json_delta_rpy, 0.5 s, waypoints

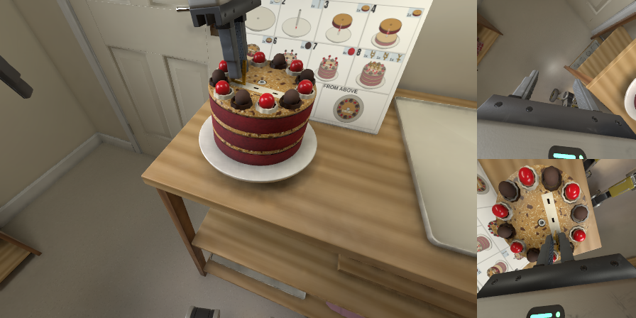R 462 49 197, -7 -16 -98, -92 39 0, 13. L 372 421 182, 25 7 -97, 26 -97 0, 68. Base. Camera 118 9 356, 66 8 -74, 11 -99 0

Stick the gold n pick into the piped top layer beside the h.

{"right": {"position": {"x": 0.0, "y": -2.0, "z": 25.1}, "rotation": {"roll": -0.1, "pitch": 0.0, "yaw": 0.0}}, "left": {"position": {"x": -0.2, "y": 0.0, "z": -0.1}}, "base": {"forward": 0.0, "left": -0.1, "turn_left": 0.0}}
